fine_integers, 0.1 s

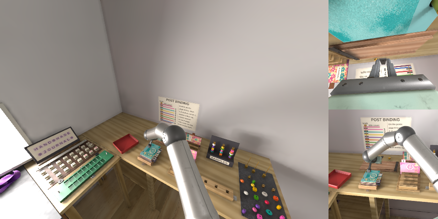R 782 65 71, 60 -47 -65, 63 77 2, 19. Base. Camera 23 138 736, 88 -11 -46, -12 -99 0
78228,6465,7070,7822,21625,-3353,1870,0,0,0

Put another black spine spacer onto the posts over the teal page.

75464,9765,8168,7756,21439,-3389,1224,-8,4,-1
